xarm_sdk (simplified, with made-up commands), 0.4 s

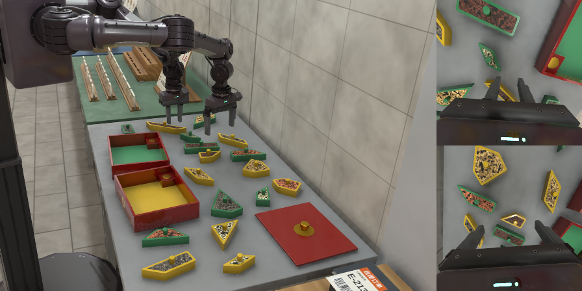R 592 -244 144, 0 0 -100, -99 -14 0, 110. L 547 4 91, 1 0 -100, -99 13 -1, 36. Base. Camera -282 -1419 795, 53 72 -44, 81 -58 4
right.set_servo_cartesian([591.7, -243.9, 143.7, -179.8, 0.0, -81.7])
right.set_gripper_position(850)
left.set_servo_cartesian([546.8, 4.0, 91.0, -179.7, -0.1, -97.3])
left.set_gripper_position(279)
base.move(0.0, 0.0, 0.0)

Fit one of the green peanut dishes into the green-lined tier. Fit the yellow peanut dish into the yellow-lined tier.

right.set_servo_cartesian([592.7, -245.4, 97.7, -179.9, 0.0, -81.8])
right.set_gripper_position(490)
left.set_servo_cartesian([547.0, 4.1, 90.8, -179.7, -0.1, -97.3])
